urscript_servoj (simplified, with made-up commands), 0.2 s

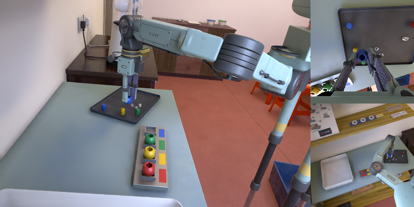R joints -55 109 89 94 71 89 -24, 752 57 73, 0 0 -100, -26 -97 0, 28. Torso joints 560. Camera 579 837 440, 8 -90 -44, -98 -14 11
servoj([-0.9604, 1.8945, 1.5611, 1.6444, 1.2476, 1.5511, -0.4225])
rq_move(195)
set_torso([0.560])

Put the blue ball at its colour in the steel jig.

servoj([-1.0597, 1.8743, 1.5220, 1.7158, 1.2600, 1.5766, -0.1416])
rq_move(255)
